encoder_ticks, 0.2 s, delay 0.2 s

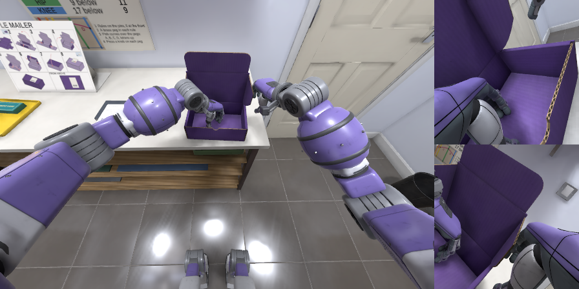R joints 54 31 -26 113 24 -66 22, 585 -138 134, 34 9 -94, 90 25 35, 44, tips 15 17 124, 21 76 125, 4 76 126, -13 77 122. L joints 83 23 -69 79 52 -56 14, 587 11 18, -3 2 -100, -78 62 4, 43, tips 15 -17 124, 21 -73 125, 4 -77 125, -12 -77 121. Torso joints 426. Base. Head 0 56. Camera 157 0 491, 56 0 -83, 0 -100 0
2661,2406,1754,3334,2316,1299,2303,44,15,17,124,21,76,125,4,76,126,-13,77,122,2996,2313,1260,2951,2637,1412,2212,43,15,-17,124,21,-73,125,4,-77,125,-12,-77,121,426,0,0,2048,2048,2685

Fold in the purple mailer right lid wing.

2678,2239,1696,3278,2044,1275,2412,45,15,18,125,22,76,125,4,77,125,-13,77,122,2993,2302,1252,2926,2639,1409,2205,52,15,-17,124,21,-87,126,5,-81,126,-12,-77,121,426,0,0,2048,2049,2685
